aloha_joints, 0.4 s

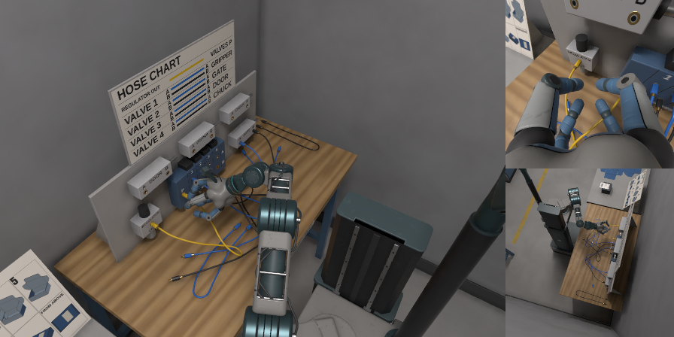R joints 48 105 45 73 -71 33 101, -96 -565 191, 36 -70 -61, -83 6 -56, 38, tips 0 -28 157, 28 0 157, 0 29 157, -29 0 158. Torso joints 580. Base. Camera 506 41 1146, -61 -39 -69, -54 84 1
[0.846, 1.835, 0.792, 1.267, -1.235, 0.579, 1.763, 0.23, 0.000, -0.028, 0.157, 0.028, 0.000, 0.157, 0.000, 0.029, 0.157, -0.029, 0.000, 0.158, 0.580, 0.000, 0.000, 0.000]

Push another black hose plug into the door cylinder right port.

[0.659, 1.936, 0.721, 1.423, -1.246, 0.582, 1.662, 0.24, 0.000, -0.027, 0.157, 0.029, 0.000, 0.157, 0.000, 0.029, 0.158, -0.029, 0.000, 0.158, 0.580, 0.000, 0.000, 0.000]
